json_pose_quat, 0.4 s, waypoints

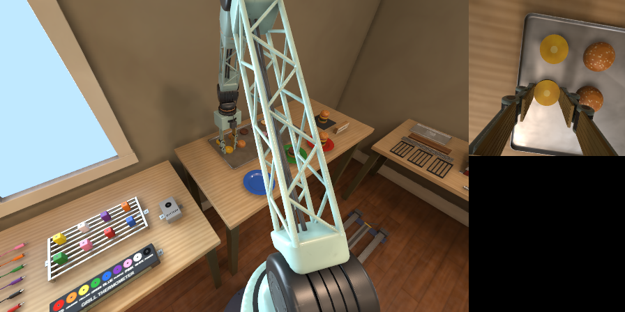R 753 -290 29, 0 0 -100, 0 -100 0, 54. Camera 47 163 765, 59 -41 -69, -57 -82 0
{"arm": {"position": [0.753, -0.290, 0.029], "rotation": [0.001, -1.000, 0.000, -0.001], "gripper": 0.054}}

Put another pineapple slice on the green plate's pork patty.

{"arm": {"position": [0.749, -0.295, 0.053], "gripper": 0.053}}
